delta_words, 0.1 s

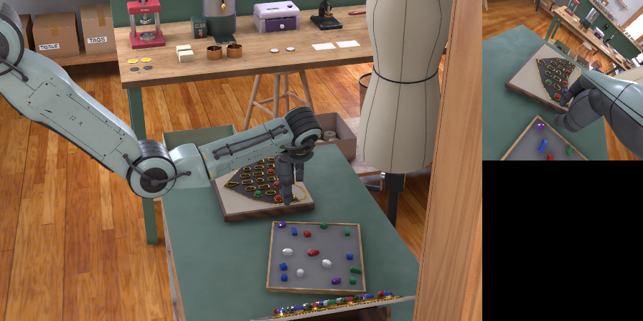R 83 914 1434, -1 100 -8, -7 8 99, 11, tips 20 35 149, 20 79 151, 8 53 89, -13 48 79. Camera 993, -1 49 87, 100 3 0

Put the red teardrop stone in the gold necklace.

R right 20 down 2 near 57 tipaway 2 cw 2 tipleft 3 close 1t500500500i500500500m500500500r500500500
